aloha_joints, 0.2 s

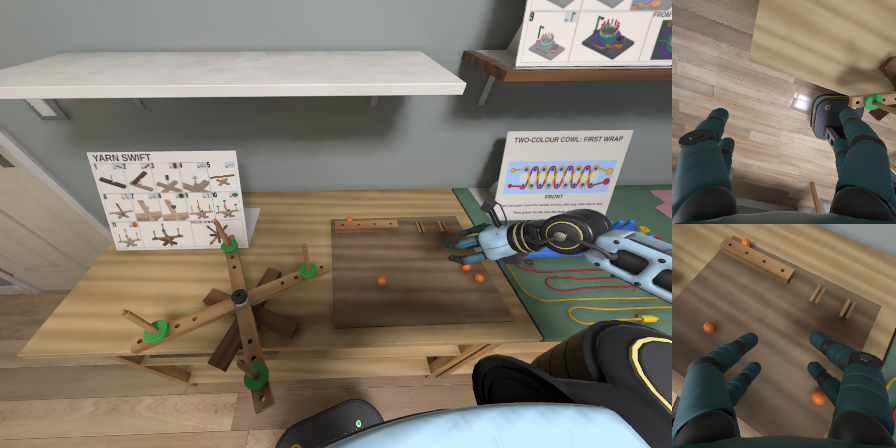R joints 85 126 -100 131 -89 41 -103, 357 -438 141, 58 15 -80, 25 -97 -1, 53, tips 19 -35 131, 19 35 131, -19 35 131, -19 -35 131. L joints 111 80 -92 82 -89 109 -87, 430 516 282, 0 0 -100, 0 -100 0, 112, tips 19 66 131, 19 -66 131, -19 -66 131, -19 66 131. Torso joints 690. Base. Head -19 46. Camera 127 -26 591, 65 -23 -73, -33 -94 0
[1.939, 1.395, -1.610, 1.438, -1.549, 1.901, -1.525, 1.00, 0.019, 0.066, 0.131, 0.019, -0.066, 0.131, -0.019, -0.066, 0.131, -0.019, 0.066, 0.131, 1.492, 2.206, -1.750, 2.293, -1.548, 0.722, -1.801, 0.48, 0.019, -0.035, 0.131, 0.019, 0.035, 0.131, -0.019, 0.035, 0.131, -0.019, -0.035, 0.131, 0.690, 0.000, 0.000, 0.000, -0.338, 0.811]

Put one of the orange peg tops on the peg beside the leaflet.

[1.939, 1.395, -1.611, 1.438, -1.549, 1.900, -1.525, 1.00, 0.019, 0.066, 0.131, 0.019, -0.066, 0.131, -0.019, -0.066, 0.131, -0.019, 0.066, 0.131, 1.474, 2.173, -1.792, 2.194, -1.700, 0.668, -1.579, 0.47, 0.019, -0.035, 0.131, 0.019, 0.034, 0.131, -0.019, 0.036, 0.131, -0.019, -0.035, 0.131, 0.691, 0.000, 0.000, 0.000, -0.339, 0.811]
